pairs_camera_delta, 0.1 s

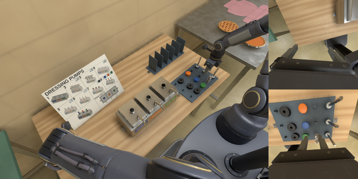R 495 -127 1010, 4 56 83, 76 -55 34, 37. L -177 262 559, 5 55 83, 94 -31 15, 110. Base. Camera 906, -5 -55 -83

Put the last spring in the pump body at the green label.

R: position x=+14 y=-6 z=+8 rotation rx=+0.4 ry=+0.2 rz=-0.1 | L: position x=+0 y=+0 z=+0 | base forward=+0 left=+0 turn_left=+0.0
